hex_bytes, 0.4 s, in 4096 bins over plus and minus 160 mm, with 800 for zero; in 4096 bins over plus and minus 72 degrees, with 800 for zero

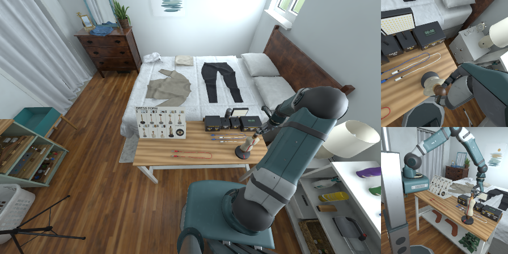R 449 718 455, -56 80 -21, 75 60 29, 12, tips 15 28 124, 15 65 125, 6 44 64. Base. Head 7 55. Camera 1019, 0 81 58, 100 0 0

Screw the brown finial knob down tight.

800800800800800800E677248458008CC7BF7FF80080082D800800800800800
